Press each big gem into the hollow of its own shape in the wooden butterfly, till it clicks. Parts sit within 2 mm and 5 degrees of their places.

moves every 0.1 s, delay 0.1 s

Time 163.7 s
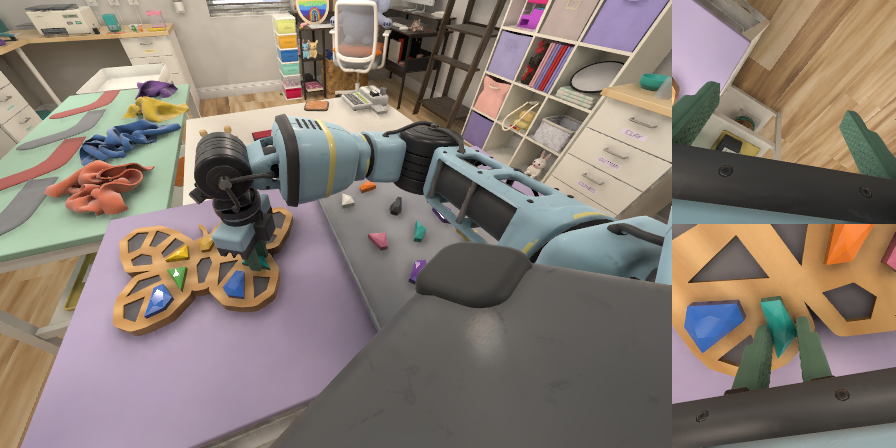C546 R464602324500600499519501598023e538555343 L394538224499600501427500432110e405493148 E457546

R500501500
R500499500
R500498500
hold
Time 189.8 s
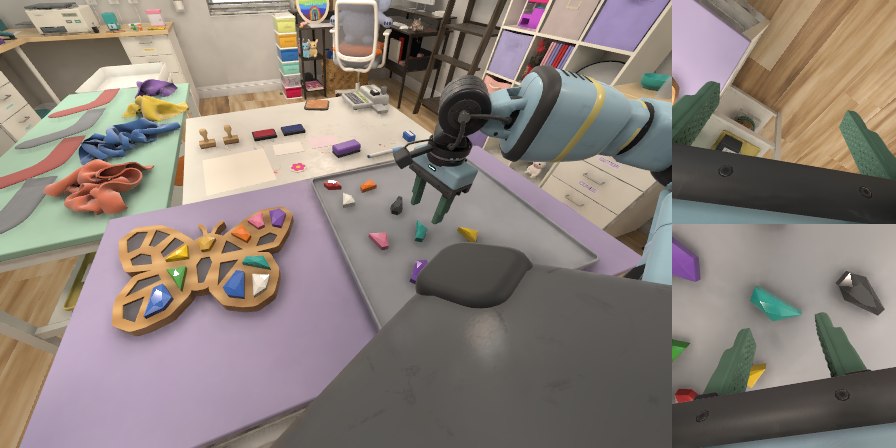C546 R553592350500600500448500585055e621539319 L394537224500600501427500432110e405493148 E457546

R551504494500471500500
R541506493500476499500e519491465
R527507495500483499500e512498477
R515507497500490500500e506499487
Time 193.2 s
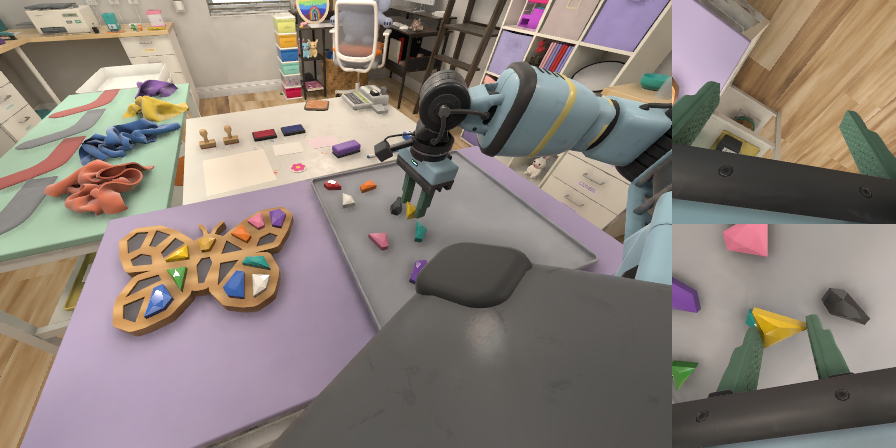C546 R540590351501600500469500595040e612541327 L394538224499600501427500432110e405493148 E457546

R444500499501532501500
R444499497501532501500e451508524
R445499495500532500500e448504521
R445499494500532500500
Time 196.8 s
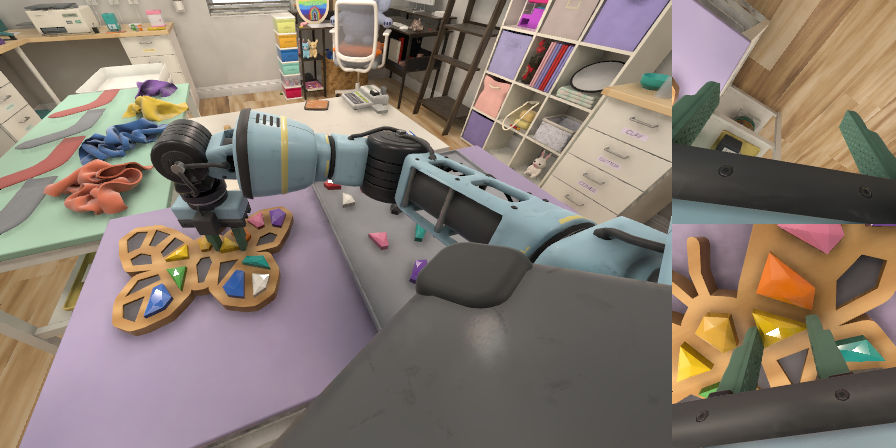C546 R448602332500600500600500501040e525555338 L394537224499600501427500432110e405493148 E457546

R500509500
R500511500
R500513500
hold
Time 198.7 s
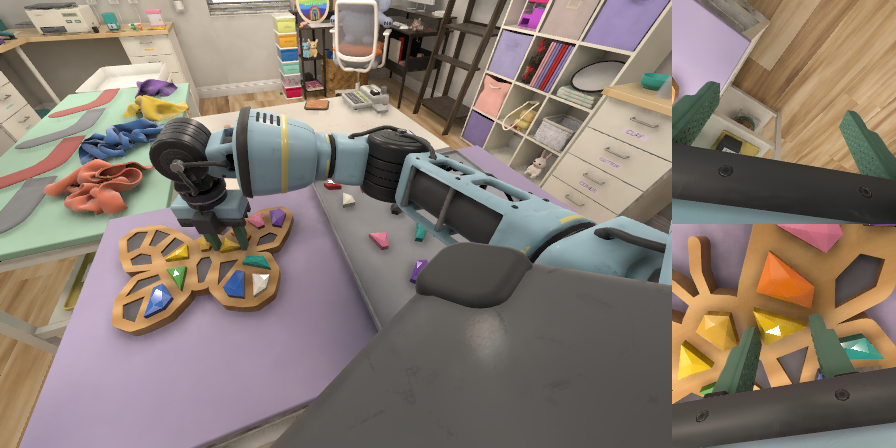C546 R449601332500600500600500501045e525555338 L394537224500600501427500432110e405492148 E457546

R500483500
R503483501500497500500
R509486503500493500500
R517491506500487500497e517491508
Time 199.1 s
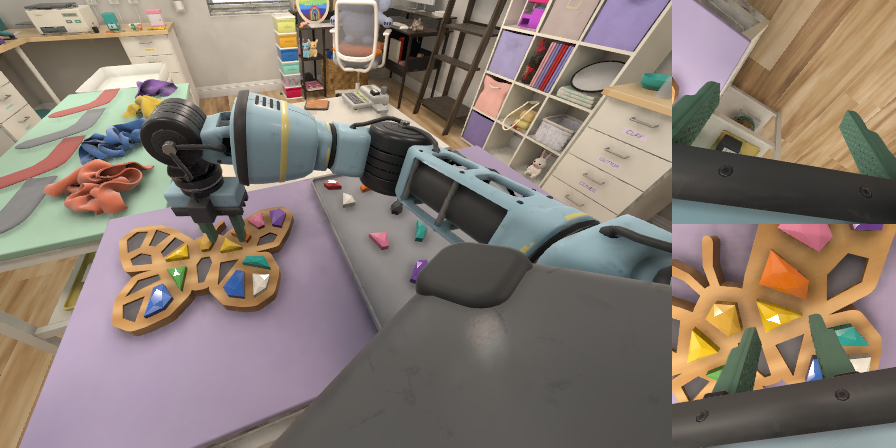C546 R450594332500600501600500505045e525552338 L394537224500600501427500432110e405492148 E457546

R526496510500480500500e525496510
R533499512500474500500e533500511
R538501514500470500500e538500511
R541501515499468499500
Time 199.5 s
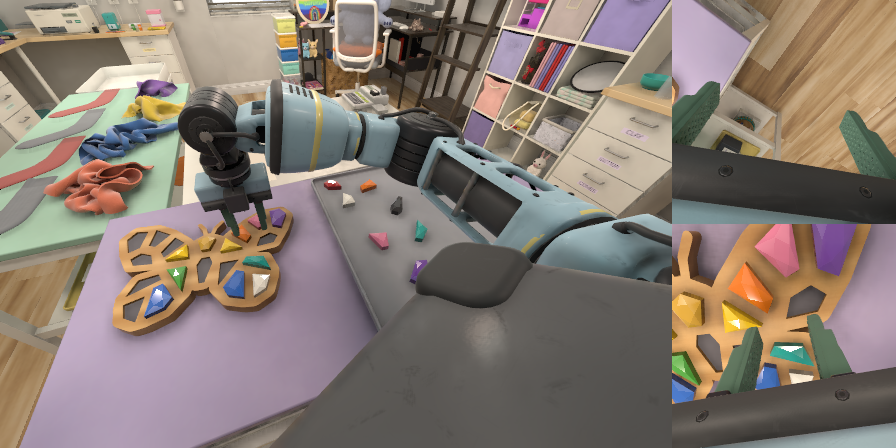C546 R461592337499600501593500537042e535550342 L394537224500600501427500432110e405493148 E457546

R541501515499468499500
R541500515500468500500
R541500515500468500500
R541500515500468499500
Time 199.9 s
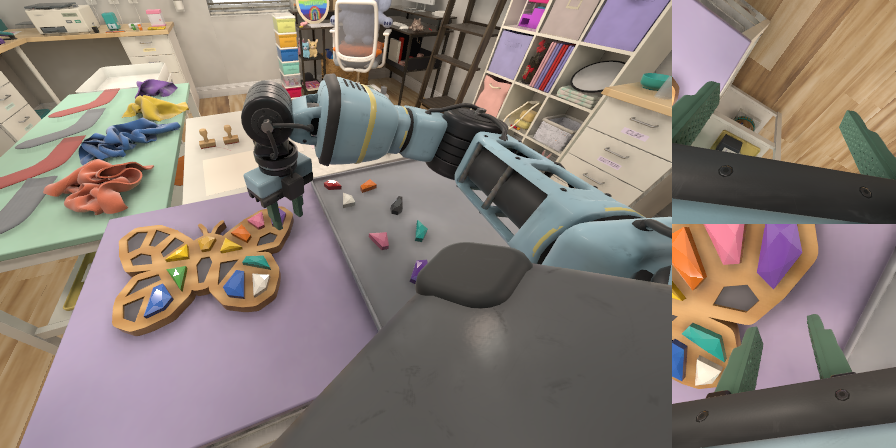C546 R480592344499600501565500576042e554550346 L394537224500600501427500432110e405493148 E457546

R540500515500468499500
R540500515500467499500
R541500515500467500500
R541501515500468500500
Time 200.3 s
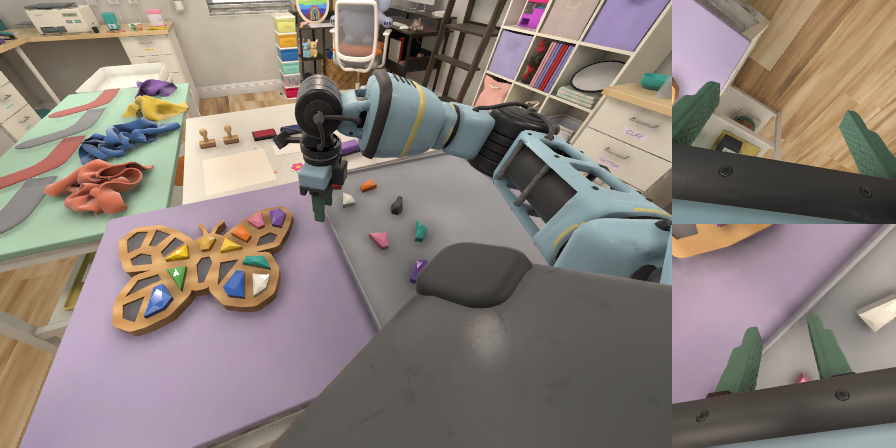C546 R498592350500600501521499598042e572549345 L394537224500600501427500432110e405493148 E457546

R541500515500468499500
R540500515500467499500
R540500515499467500500
R541501515499468500500
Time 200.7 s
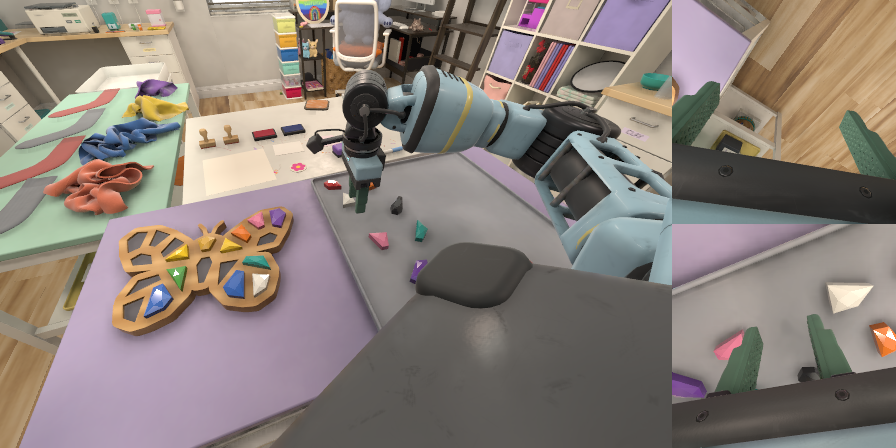C546 R516592357500600500472500596042e588547341 L394537224500600501427500432110e405493148 E457546

R540501515500468500500
R538502514500469500500
R534504513500472500500
R527506511500478499500
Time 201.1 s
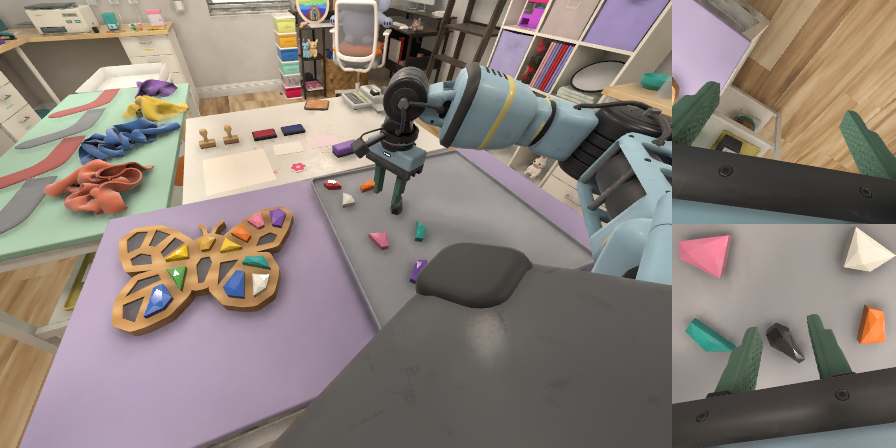C546 R533593364499600500431500573042e602545334 L394537224500600501427500432110e405493148 E457546

R518506507500486499500
R509506504501492500500
R504505501
R501503500
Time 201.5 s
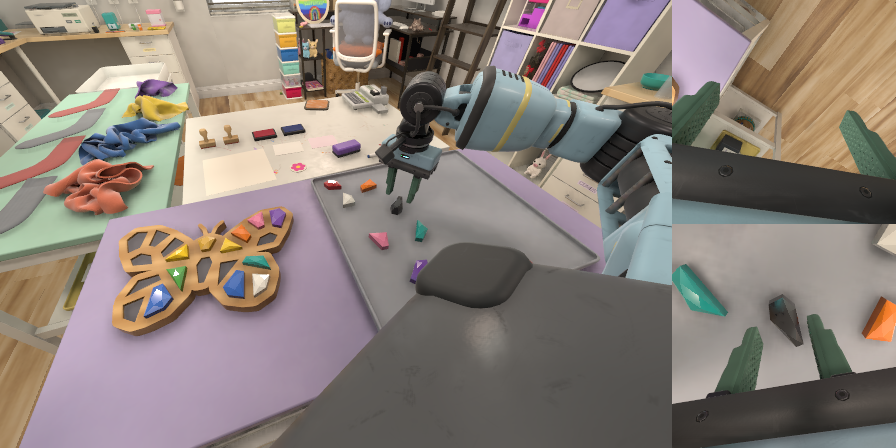C546 R540595366500600500418500558042e608544330 L394537224500600501427500432110e405493148 E457546

hold
hold
hold
R500504500
R500508501
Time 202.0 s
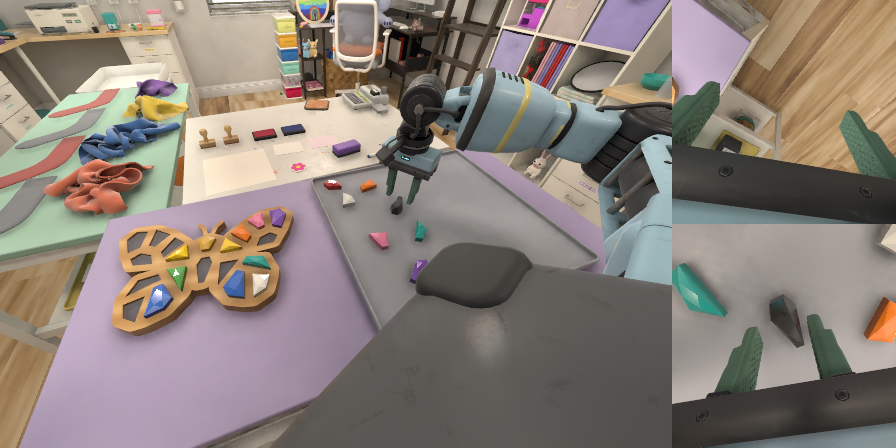C546 R540596366500600501419500558042e608544330 L394537224500600501427500432110e405492148 E457546

R500512501499499500500
R499514501
R499514500
R500510500
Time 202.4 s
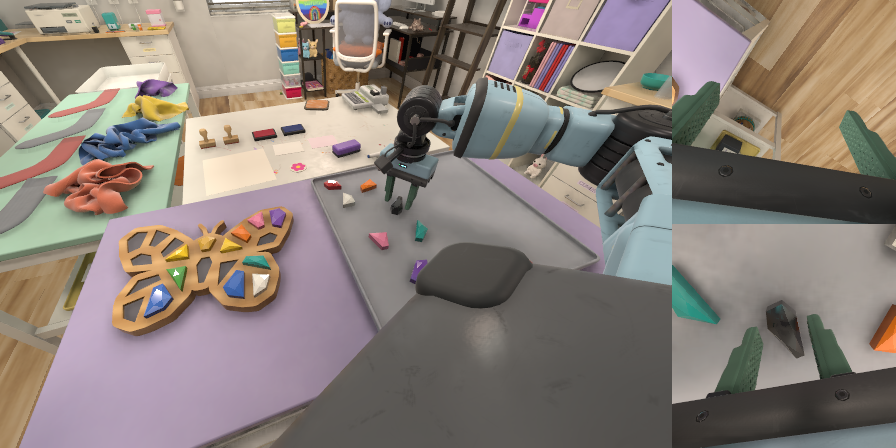C546 R540602367500600500418500557042e608545330 L394537224500600501427500432110e405492148 E457546

R500506500
R500503500501500500477
hold
R500500500500500500500
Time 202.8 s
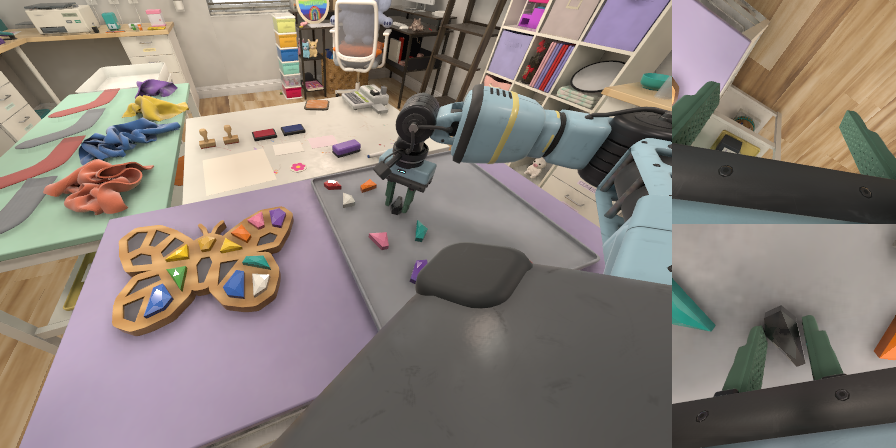C546 R540604366500600500418500557028e608545330 L394537224500600501427500432110e405492148 E457546

hold
R500499500
R500493500
R500486500
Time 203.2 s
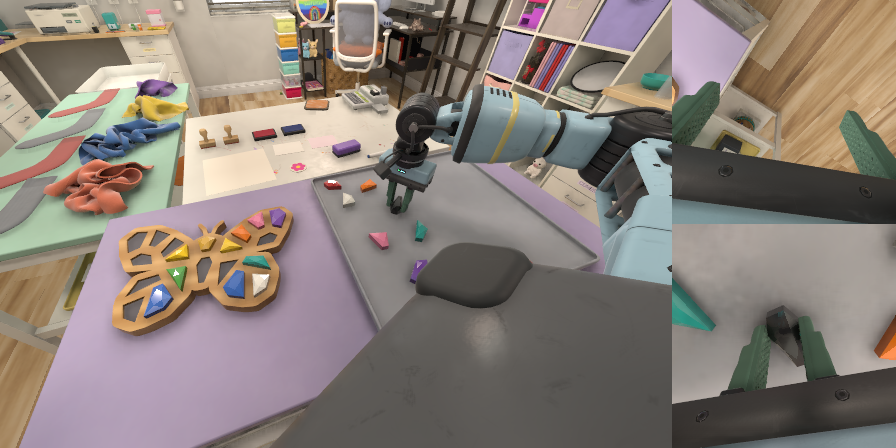C546 R540604366500600500418500557027e608545330 L394537224500600501427500432110e405492148 E457546

R499478499500501500500
R496474497500504500500
R487476494500510500500e491495507
R478483491500515500500
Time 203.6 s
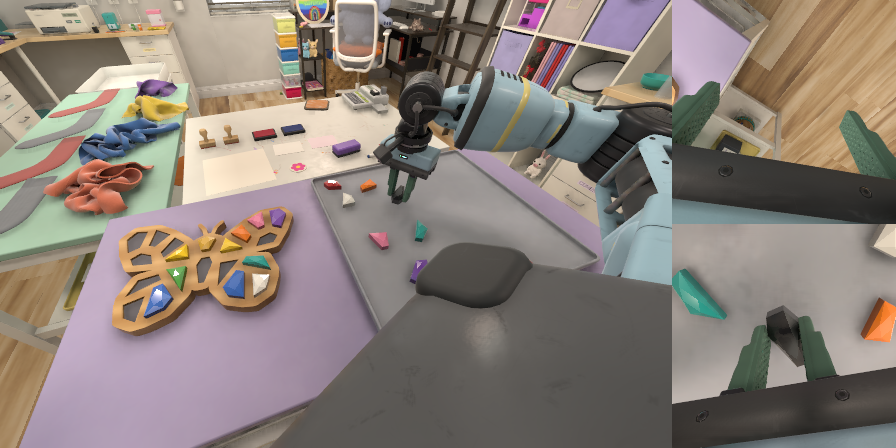C546 R538594366500600500421500561027e607544331 L394537224500600501427500432110e405493148 E457546

R467491487500522500500
R461498483499527500500
R457499481500530500500
R456500481500531500500
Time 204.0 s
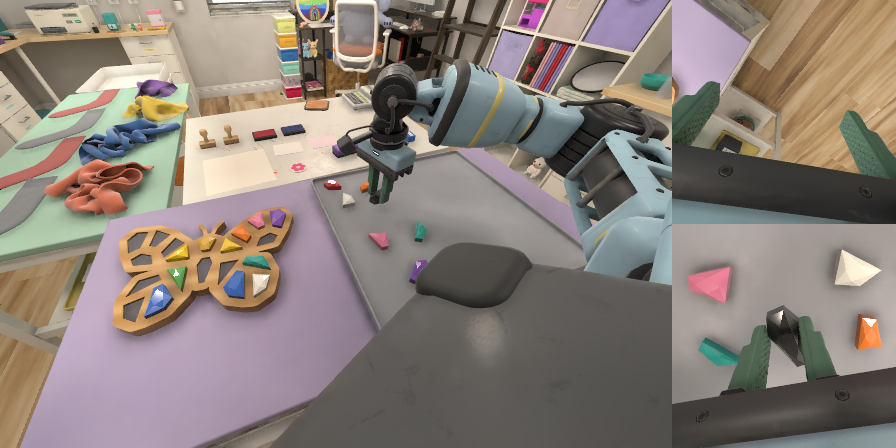C546 R523591359500600500447500585027e598545336 L394538224500600501427500432110e405493148 E457546

R456500482500531500500
R457500482500531500500e462502513
R457500481500531500500
R456500481500531501500
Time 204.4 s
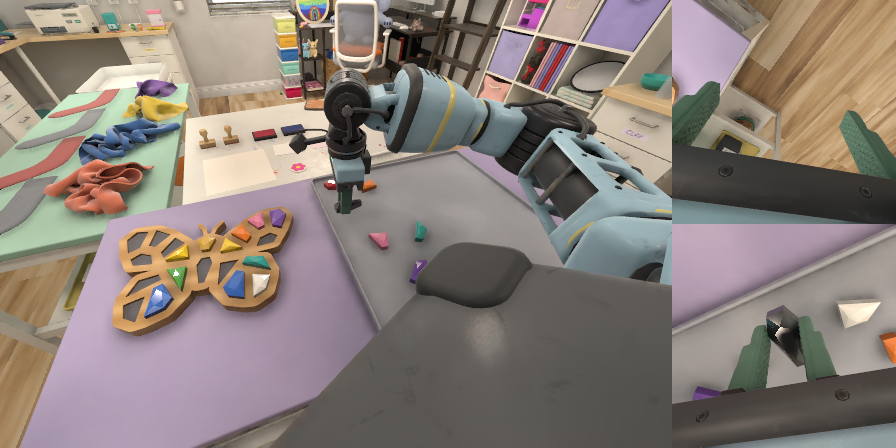C546 R504591351500600500491500600027e582547343 L394538224500600501427500432110e405492148 E457546

R456500481500531501500
R457499481500531500500
R456500481500532500500
R456500481500532500500
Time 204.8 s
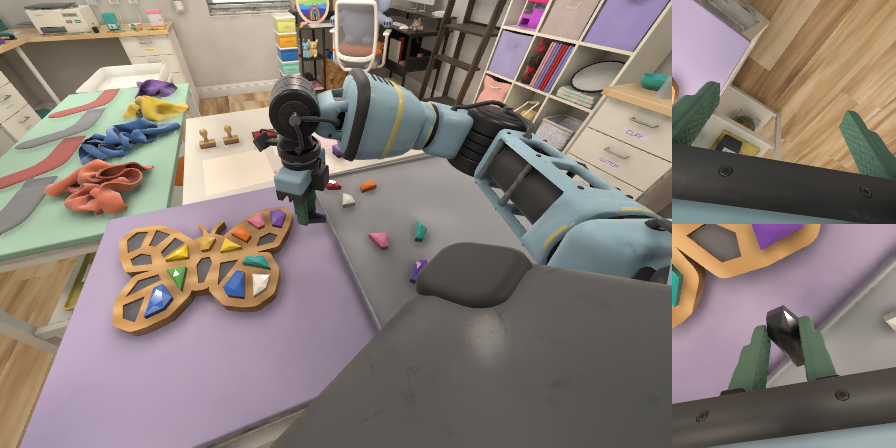C546 R485591342500600500537500593027e563549346 L394537224499600501427500432110e405493148 E457546

R456500481500531501500
R456500482501531501500
R457500482501531500500
R457499481500531500500
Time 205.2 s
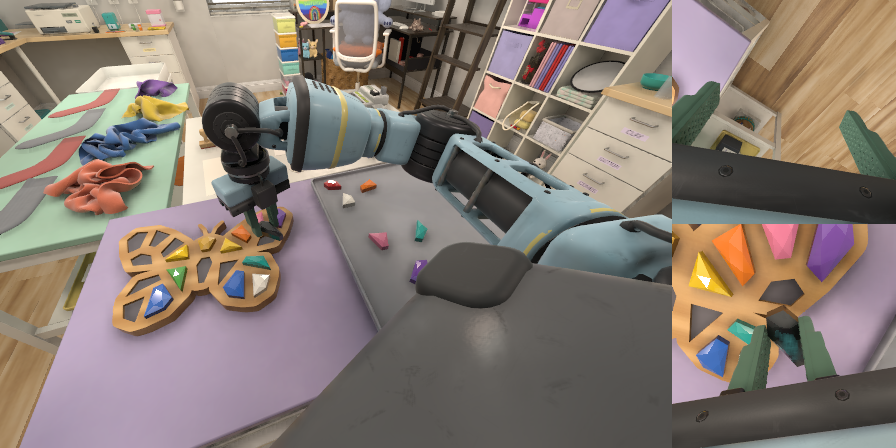C546 R465591334500600500576500565027e543550344 L394537224499600501427500432110e405492148 E457546

R456500481500531501500e457496486
R457502482500530501500
R461504483500528501500
R466508485500524500500
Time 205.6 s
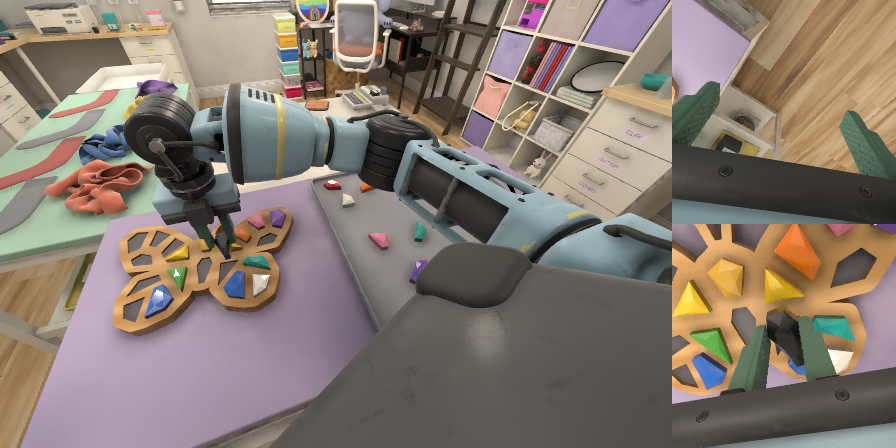C546 R446592326500600500597500525027e524549338 L394538224499600501427500432110e405493148 E457546

R476510490500517500500
R486511494500510501500
R494509497500505501500
R498506499
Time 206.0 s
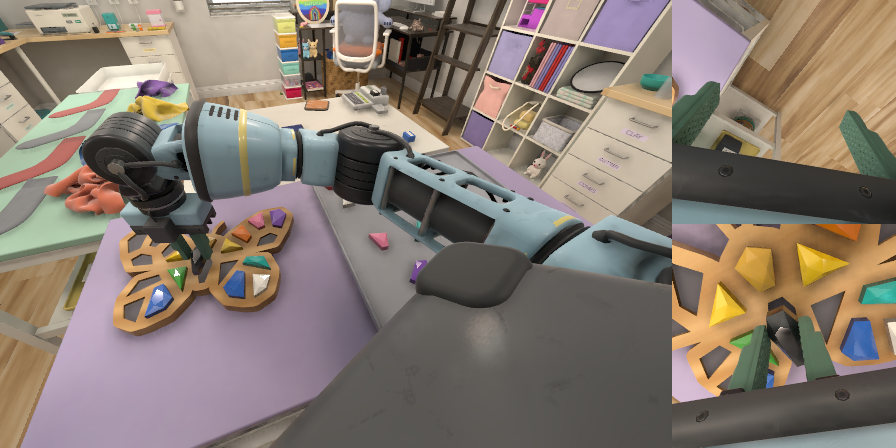C546 R437596322500600500600500502027e513551332 L394538224500600501427500432110e405493148 E457546

hold
hold
hold
R500506500
R500511500500499499500
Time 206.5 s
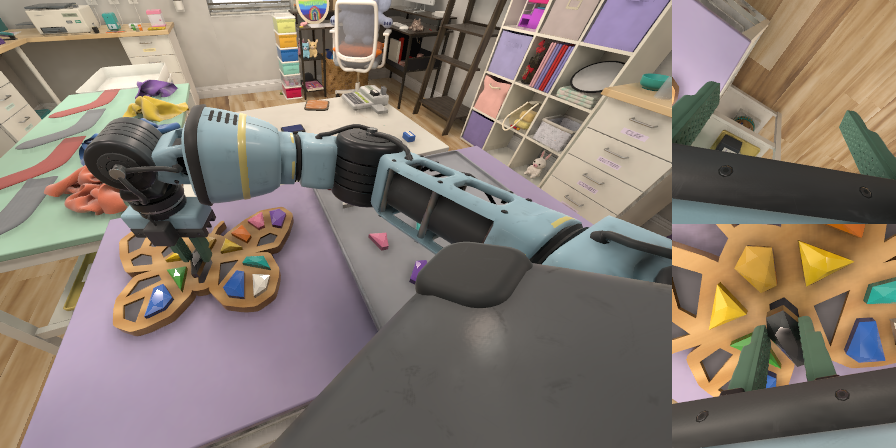C546 R437597322500600500600500501027e513552332 L394538224500600501427500432110e405493148 E457546

R500511499
R500508499
R501504500
R502502501
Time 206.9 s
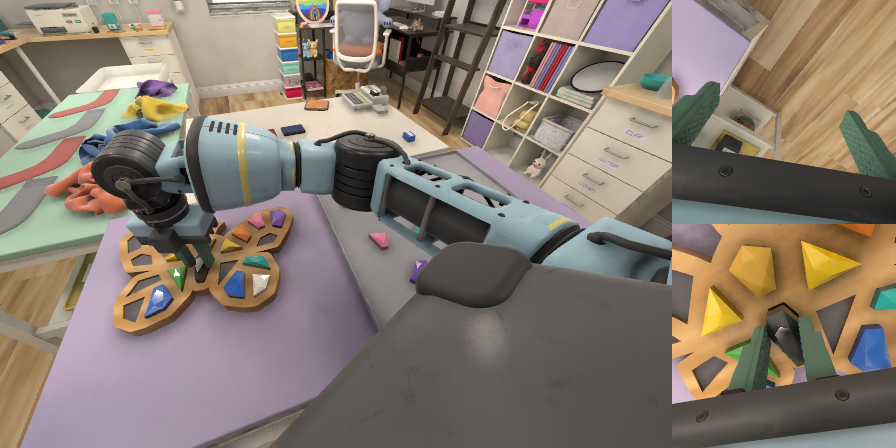C546 R437601321501600500600499502027e513554331 L394538224500600501427500432110e405493148 E457546

R501502502
R499502503
R498502501
R498501500
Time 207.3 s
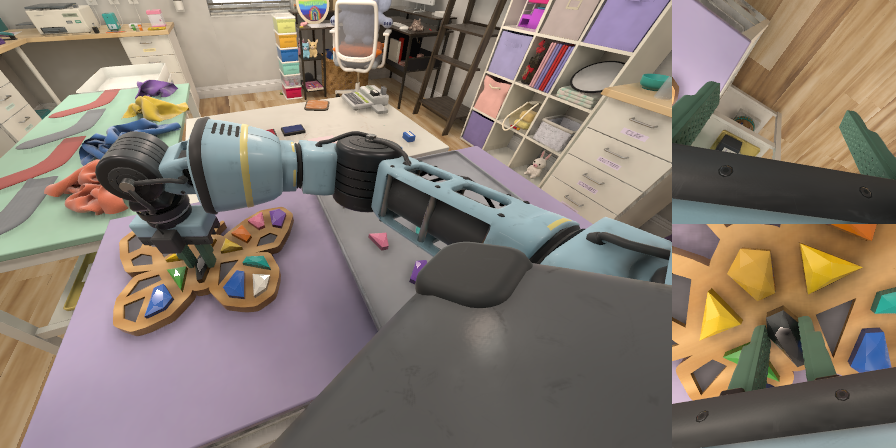C546 R437602322501600499600499502027e513554331 L394538224500600501427500432110e405493148 E457546

R499501499
R500501498
R500503499
R500505500500500500500
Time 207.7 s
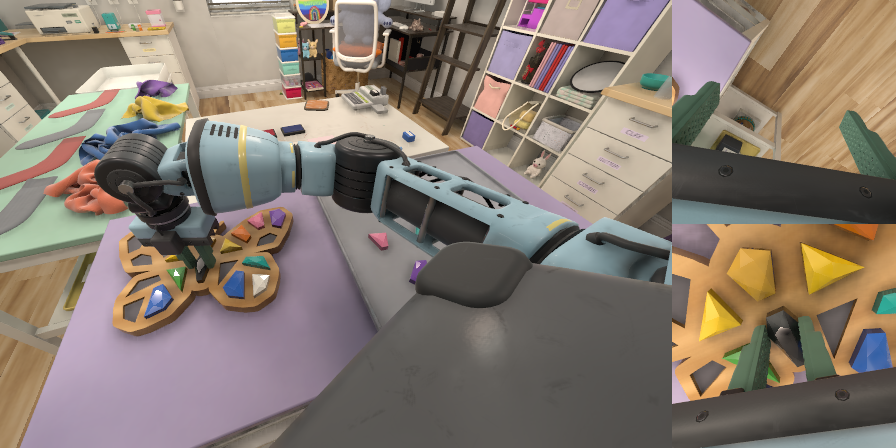C546 R437602322501600500600499502027e513554331 L394538224500600501427500432110e405493148 E457546

R500507500
R500510500
R500512500
R500513500
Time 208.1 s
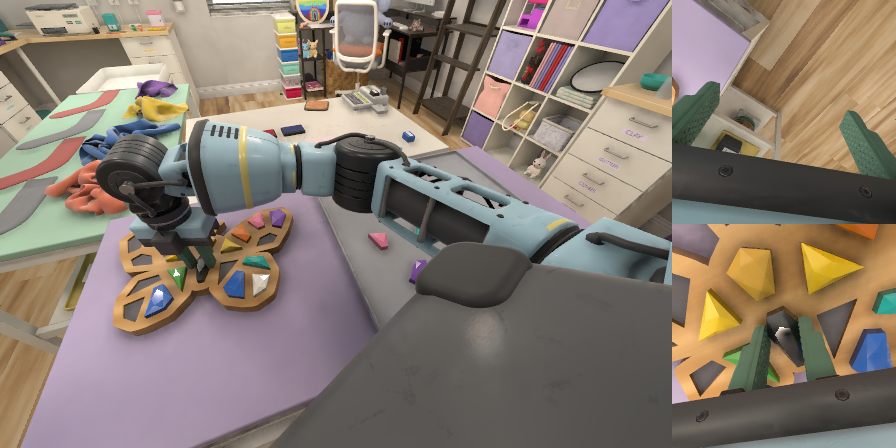C546 R437603322500600500600500502027e513554331 L394538224499600501427500432110e405493148 E457546

hold
R500512500
R500508500
R500504500
R500501500
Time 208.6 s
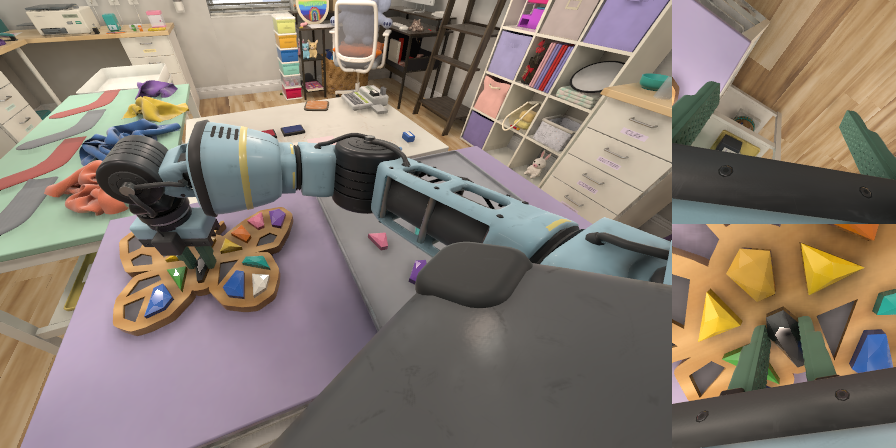C546 R437603322500600501600500502027e513554331 L394538224499600501427500432110e405493148 E457546

R500499500
hold
hold
R500499500500500500510
R500499500500500500505
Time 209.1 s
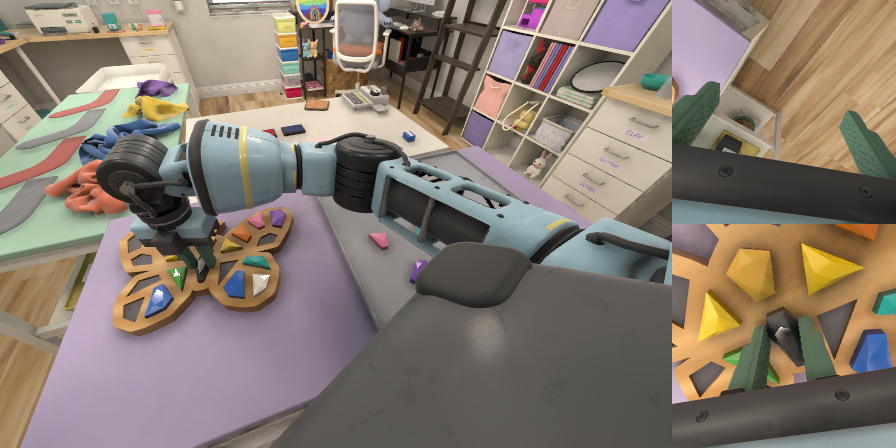C546 R437602322501600500600499502027e513554331 L394538224500600501427500432110e405493148 E457546

hold
hold
R500497500
R500493500
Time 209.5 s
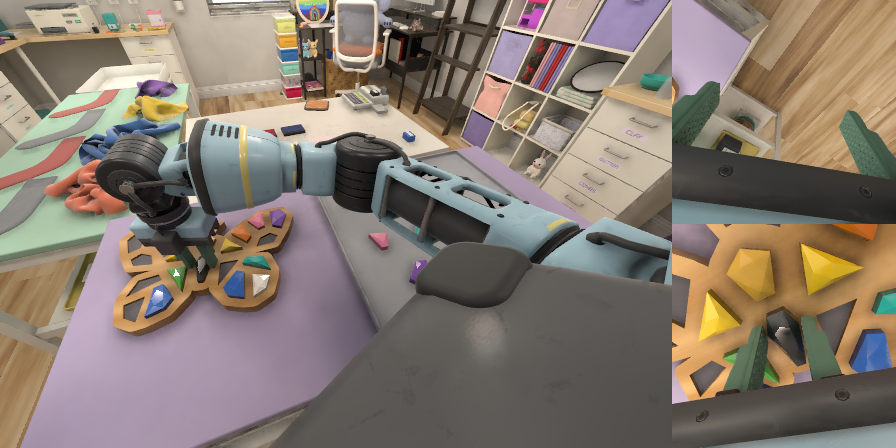C546 R437602322501600500600499502032e513554331 L394538224500600501427500432110e405493148 E457546

R500488499
R500483499
R500480500
R500479500
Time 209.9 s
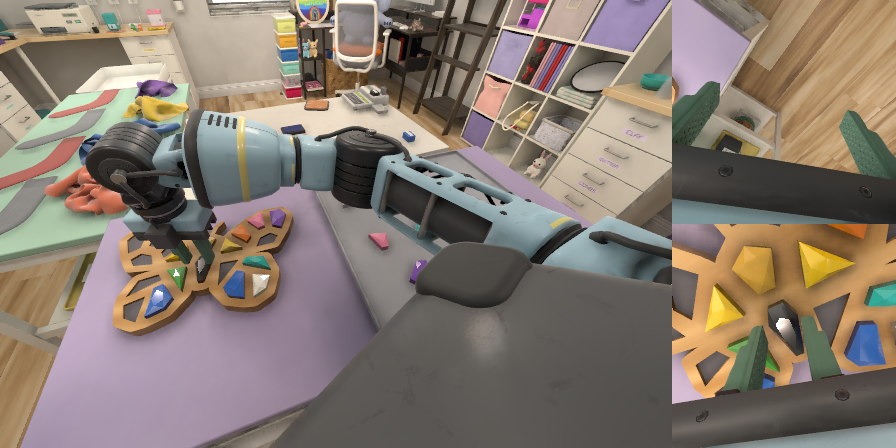C546 R437597322501600500600499502032e513551331 L394538224500600501427500432110e405493148 E457546

R500481500
R500486500
R500492500
R500497500
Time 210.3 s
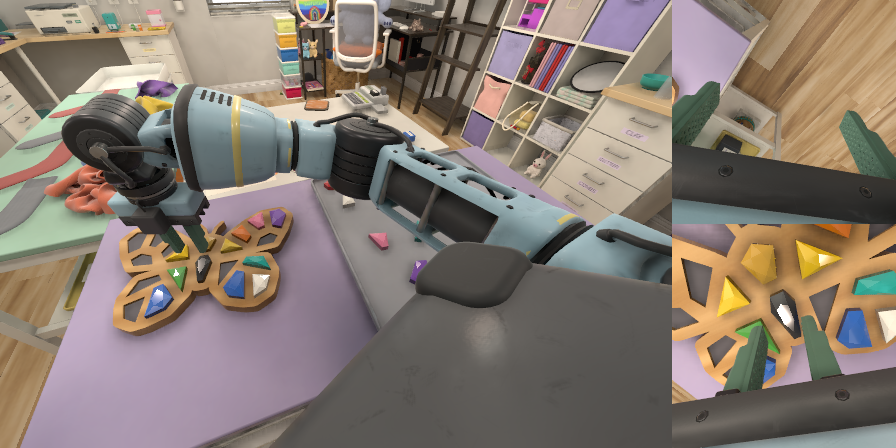C546 R437589322501600500600499502032e512547332 L394538224500600501427500432110e405493148 E457546

R500499500
hold
hold
B501502500
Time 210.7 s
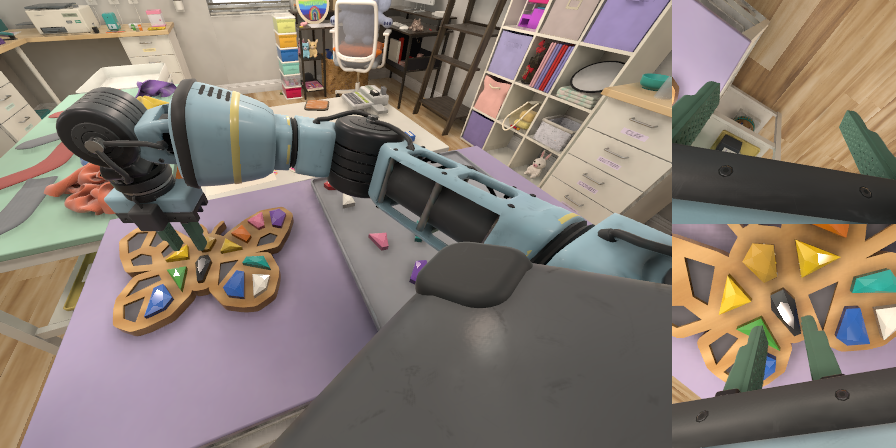C546 R437588322501600500600499502032e512547331 L394538224500600501427500432110e405493148 E457546

B503507500
B505515501
B508522501
R498501499500500500500 B510527501
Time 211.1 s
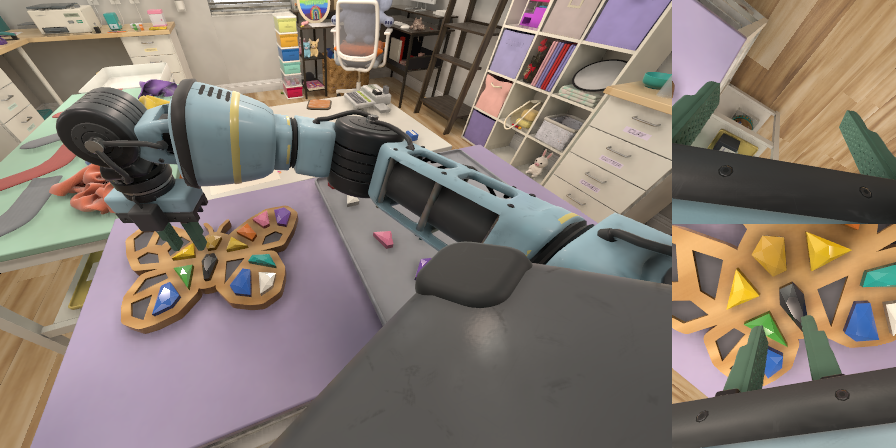C546 R437588322500600500600500502032e513547332 L394537224499600501427500432110e406493148 E457546

B511531502
B512532502
B512530501
B510527501
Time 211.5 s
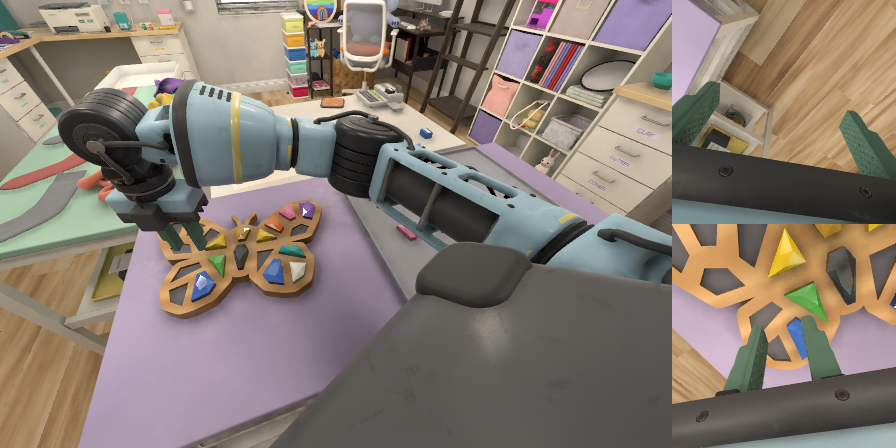C546 R437588322500600500600500502032e514547332 L394538224500600501427500432110e407493149 E457546

B508522501
B506515501
B503508501
B501504500
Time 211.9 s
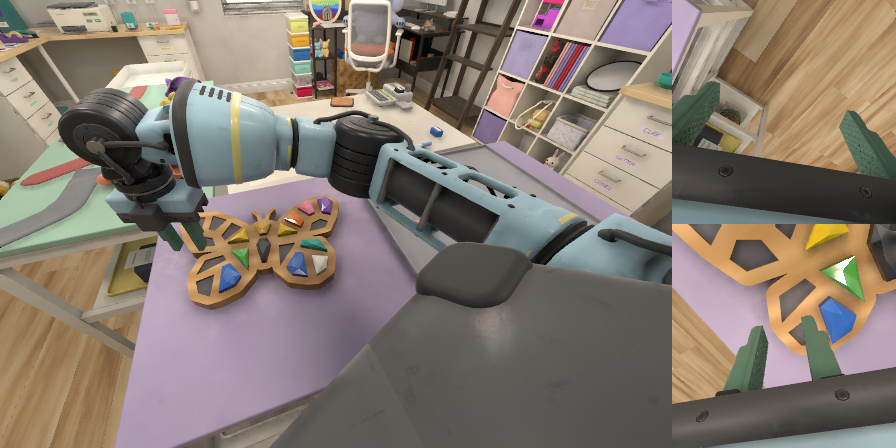C546 R437588322501600500600499502032e513547332 L394538224500600501427500432110e406493149 E457546

B503507500
B506515500
B509523501
B511529501
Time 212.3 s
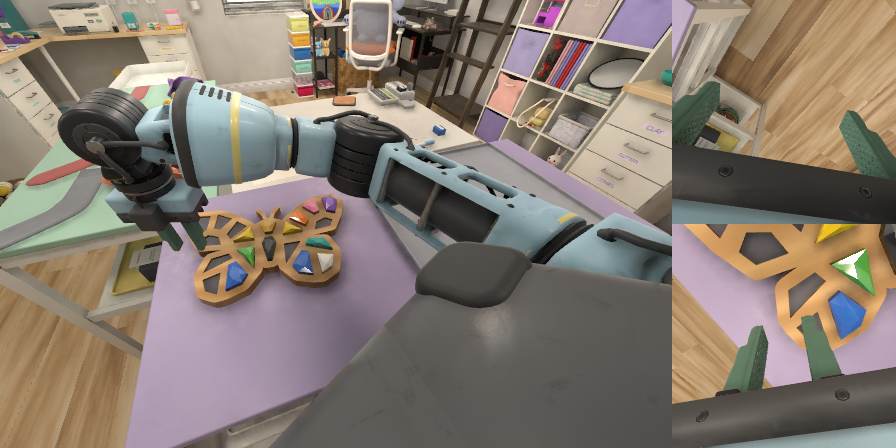C546 R437588322500600500600500502032e513547332 L394537224499600501427500432110e406493148 E457546

B512531501
B512532501
B512530501
B510526501
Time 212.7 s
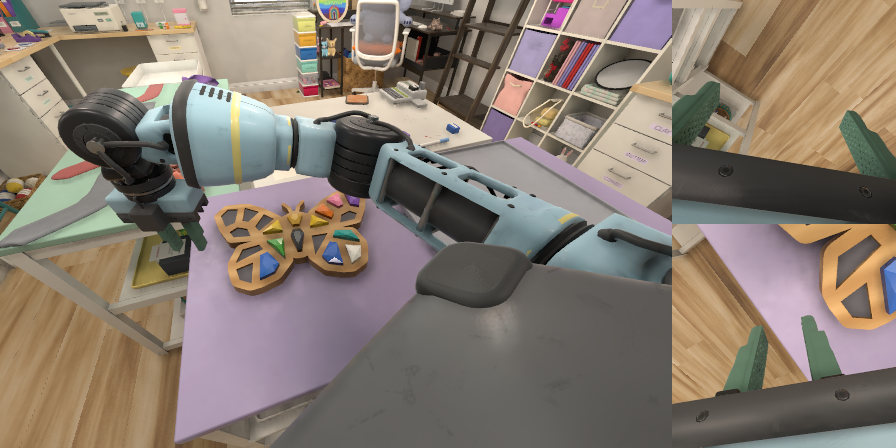C546 R437588322500600500600500502032e514547332 L394538224500600501427500432110e407493149 E457546

B508520501
B505514501
hold
hold
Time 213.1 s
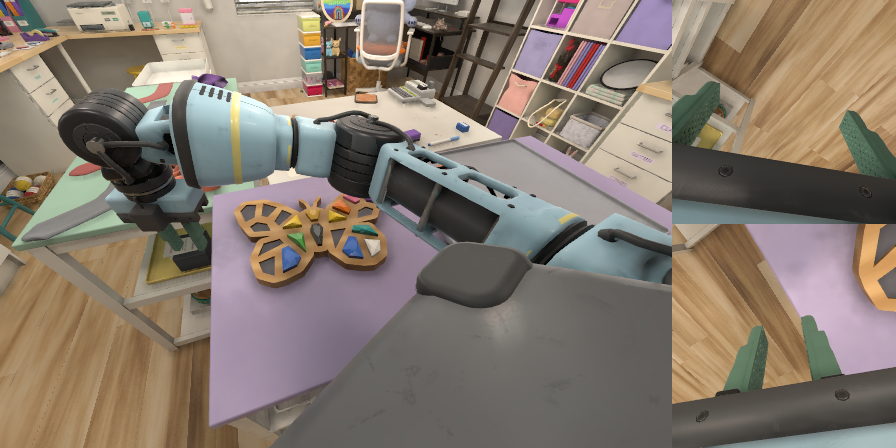C546 R437588322501600500600499502032e513547332 L394538224500600501427500432110e406493148 E457546

hold
hold
hold
hold
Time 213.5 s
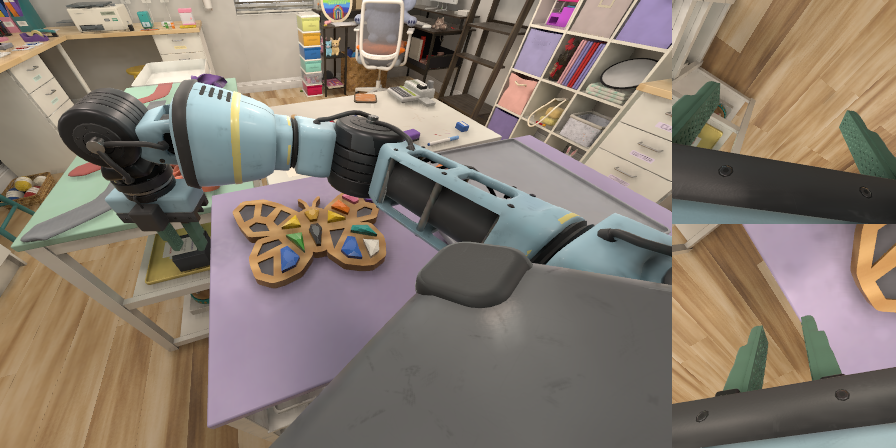C546 R437588322500600500600500502032e512547331 L394538224500600501427500432110e405493148 E457546

hold
hold
R502502502500499500517
R506505505500497500500
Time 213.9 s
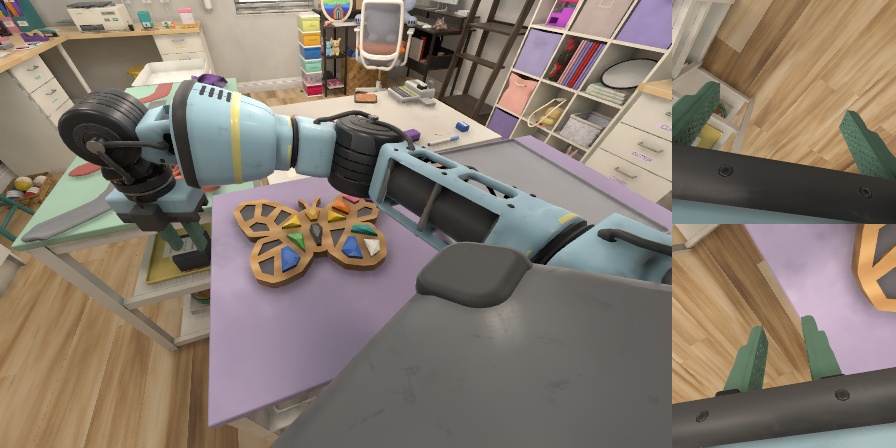C546 R437588322500600500600500502033e512547332 L394538224500600501427500432110e405493148 E457546

R515508512500492500500
R525509519500486500500
R536507526500480500500
R545505530500476500500
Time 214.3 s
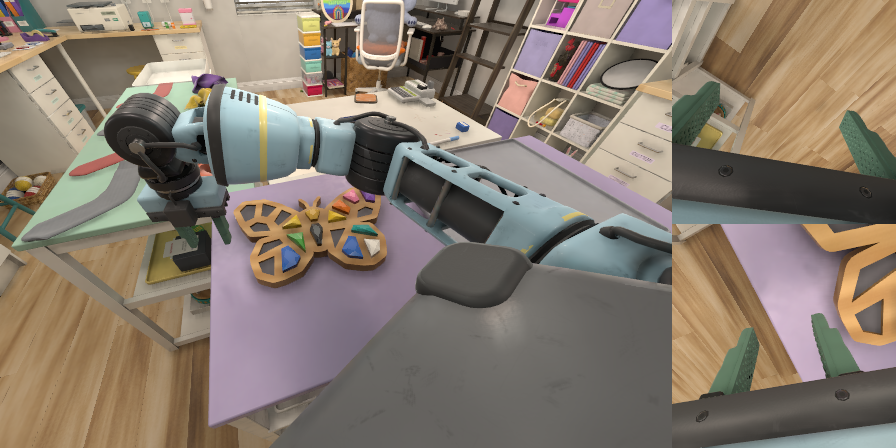C546 R445592328500600500598500518049e519549336 L394538224500600501427500432110e405493148 E457546

R551503532499474500500
R553501530499473500500
R555500527500473499500
R557500525500472499500
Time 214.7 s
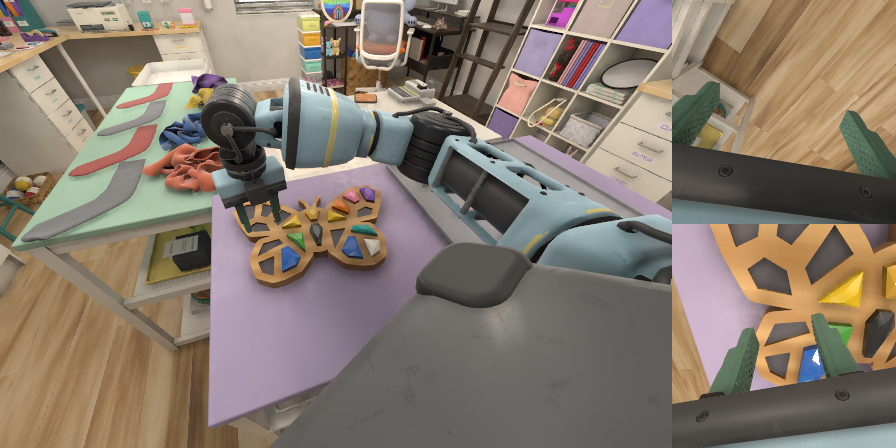C546 R468593342500600500583500555049e541550344 L394538224500600501427500432110e405493148 E457546

R557500522500472500500
R558500519500473500500
R560500516500473499500
R560500514500473499500
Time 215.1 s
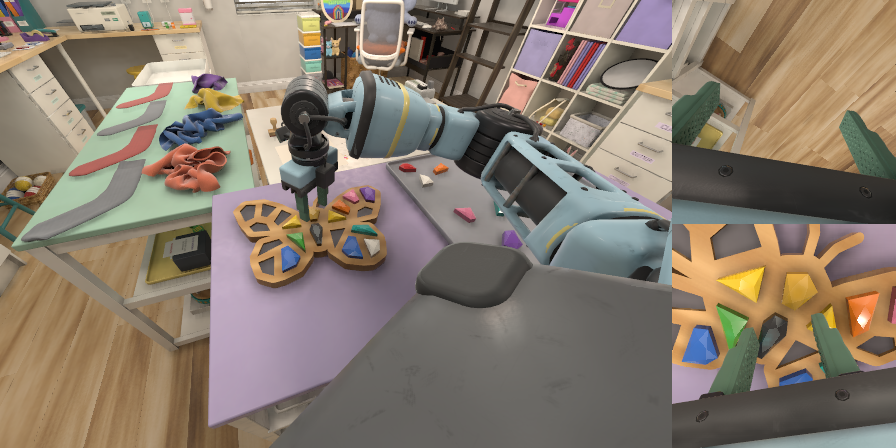C546 R493593351500600500554500584049e566550345 L394538224500600501427500432110e405493148 E457546

R560500511500473499500
R561501508499472499500
R561500505499472500500
R561500503500473500500
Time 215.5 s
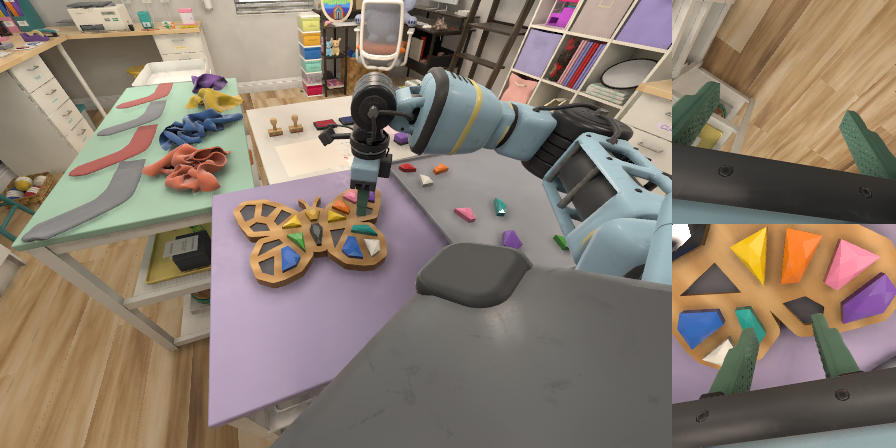C546 R520593356500600500515500599049e592547339 L394538224500600501427500432110e405493148 E457546

R561500499500473500500
R561500496500472500500
R560500493500472499500
R560500491499473499500e540484456
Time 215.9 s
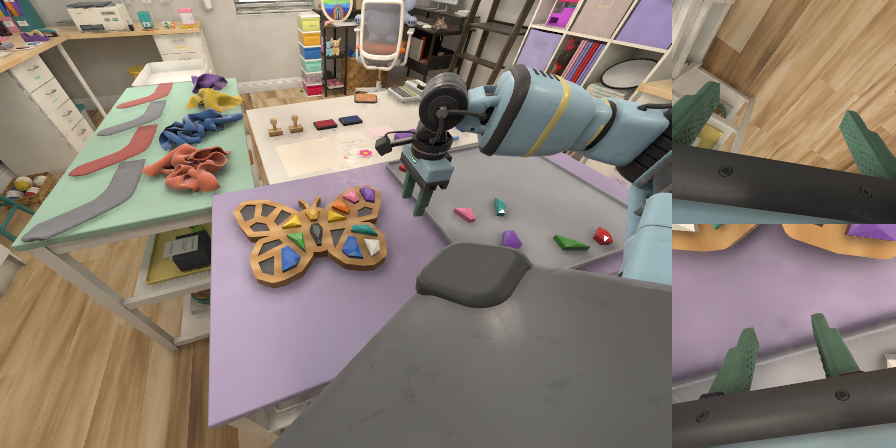C546 R547592355500600501473499596049e615541324 L394538224500600501427500432110e405493148 E457546

R560500487499473500500e538486450
R559500484500473500500e533486447
R558501481500472500500e528487445
R556502479500473500500e523489444
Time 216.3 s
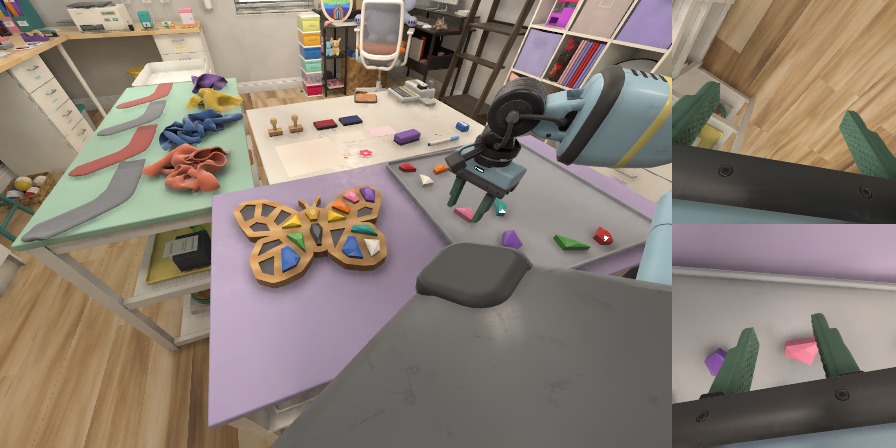C546 R574592349500600500437500578049e632533303 L394538224500600501427500432110e405493148 E457546

R550503479500475500500e516492450
R542505480500478500500e511495456
R530506484500484499500e506497469
R518506490500491499500
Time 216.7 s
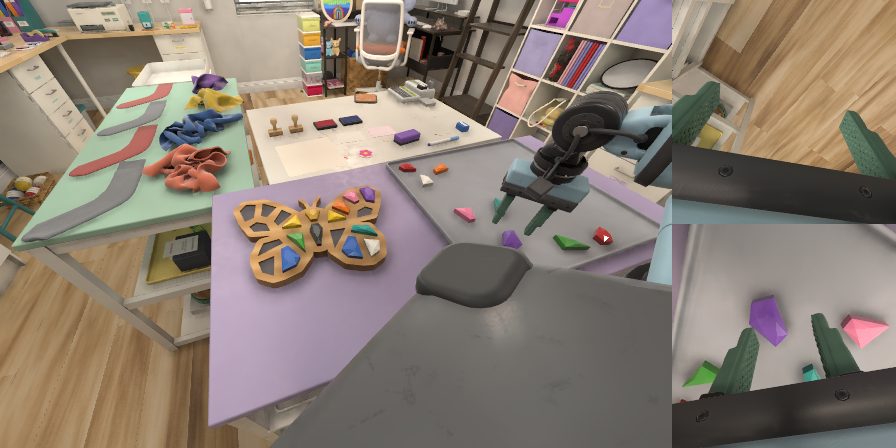C546 R595594340500600501414499551049e640530280 L394538224500600501427500432110e405493148 E457546

R508505496499496500500
R503504499
hold
hold
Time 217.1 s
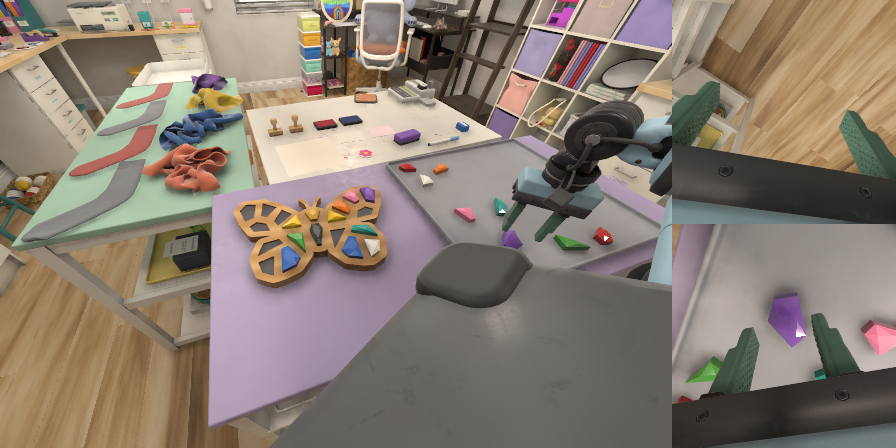C546 R598596338500600500411500546049e641530275 L394538224500600501427500432110e405493148 E457546

hold
R499504501
R500508501500499500500
R500512501
R500514501501499500500
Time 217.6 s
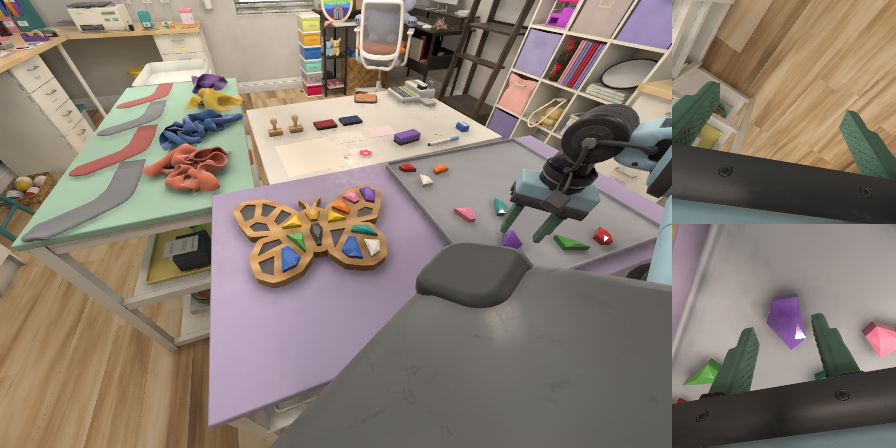C546 R598598339500600500411500545049e641530276 L394538224500600501427500432110e405493148 E457546

R500512501
R500509500
R500506500
R500503500500500500477
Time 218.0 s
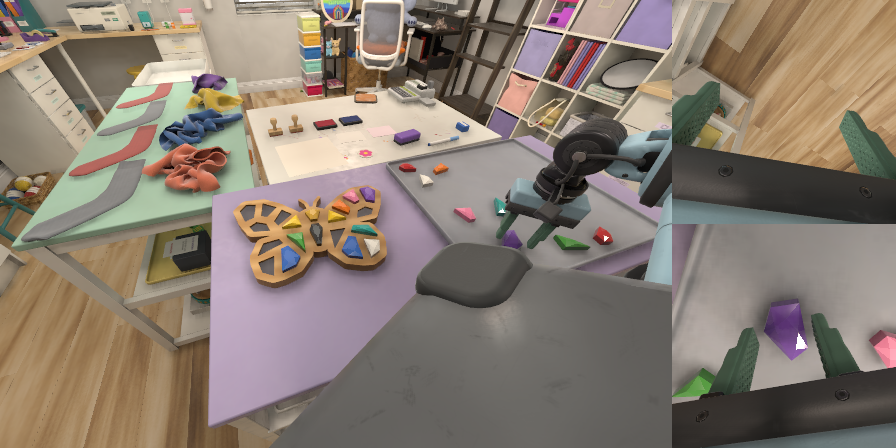C546 R598603339500600501411500545049e640530277 L394538224500600501427500432110e405493148 E457546

hold
hold
hold
R500499500
